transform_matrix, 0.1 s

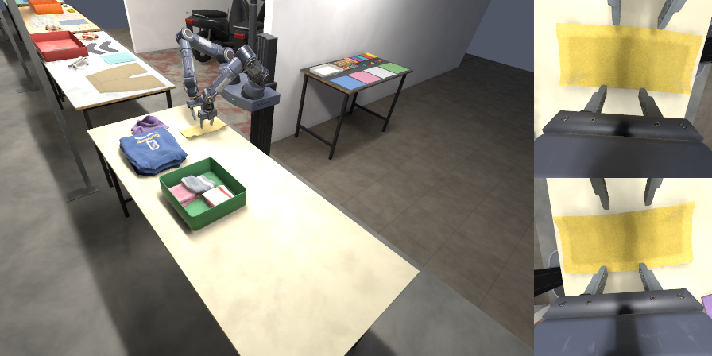R 453 85 66, -1 37 -93, 100 0 0, 57. L 468 204 69, 0 -21 -98, -100 0 0, 58. Base. Camera 1264 1683 1045, -52 -56 -64, -77 63 8
right matrix: -0.003 1.000 -0.006 0.453 0.931 0.005 0.365 0.085 0.365 -0.004 -0.931 0.066; gripper: 0.057
left matrix: -0.002 -1.000 0.000 0.468 -0.978 0.002 -0.208 0.204 0.208 0.000 -0.978 0.069; gripper: 0.058
base: 0.000 0.000 0.000

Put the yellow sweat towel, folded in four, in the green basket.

right matrix: -0.003 1.000 -0.007 0.460 0.914 0.005 0.405 0.099 0.405 -0.005 -0.914 0.053
left matrix: 0.000 -1.000 0.000 0.463 -0.978 0.000 -0.210 0.192 0.210 0.000 -0.978 0.055
